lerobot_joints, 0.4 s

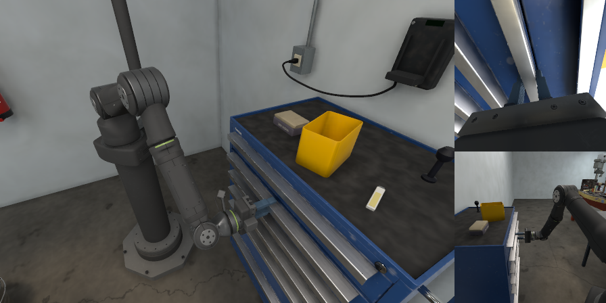R joints -60 74 70 102 82 -55, 165 681 64, -71 71 0, 0 0 100, 24. Camera 638 704 594, -77 -27 -58, -33 95 -1
{"j1.pos": -59.9, "j2.pos": 74.0, "j3.pos": 70.3, "j4.pos": 102.3, "j5.pos": 81.6, "j6.pos": -55.3, "grip.pos": 22}

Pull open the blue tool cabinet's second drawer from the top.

{"j1.pos": -52.5, "j2.pos": 73.0, "j3.pos": 73.4, "j4.pos": 96.2, "j5.pos": 85.9, "j6.pos": -56.6, "grip.pos": 0}
